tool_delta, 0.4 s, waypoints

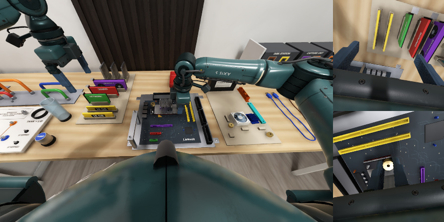R 59 383 332, 0 100 0, 3 0 -100, 18. L -318 236 353, 0 100 0, -3 0 100, 110. Base. Head 0 50. Camera 428, 0 77 64, 100 0 0

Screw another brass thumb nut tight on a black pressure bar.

R500500499500500501510 L500500500
